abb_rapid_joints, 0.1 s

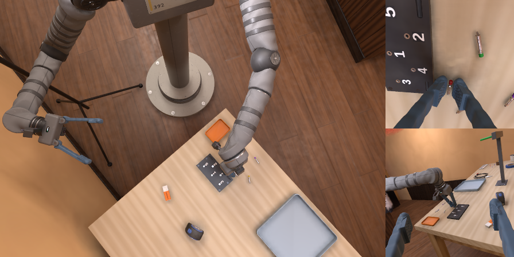R joints -7 40 36 104 -87 92 -82, 456 -400 258, 56 83 -7, 82 -56 -11, 124. L joints 67 4 -71 50 74 -94 -91, 718 50 16, 30 8 -95, -28 96 0, 10. Camera 637 -111 1053, -14 5 -99, 32 95 0
T_ROB_R: MoveAbsJ [-7.4,40.2,35.8,104.4,-86.9,92.4,-82.5], vmax, fine, tool0;
T_ROB_R: g_MoveTo 124.0;
T_ROB_L: MoveAbsJ [67.0,3.7,-71.1,49.9,74.0,-93.6,-91.0], vmax, fine, tool0;
T_ROB_L: g_MoveTo 9.6;

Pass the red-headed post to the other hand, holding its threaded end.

T_ROB_L: MoveAbsJ [67.0,4.1,-71.0,51.1,74.4,-94.6,-90.2], vmax, fine, tool0;
T_ROB_L: g_MoveTo 10.0;
